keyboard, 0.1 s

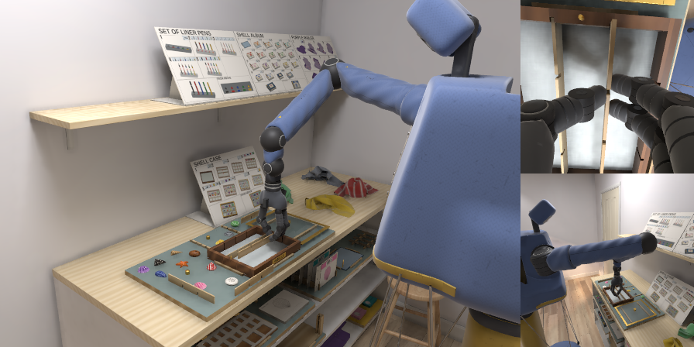R 66 683 1415, 2 100 1, 79 -1 -61, 0, tips 0 -11 175, 15 11 177, -15 11 177. Base. Camera 772, 1 30 95, 100 -3 0

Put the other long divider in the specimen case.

> f3 q1
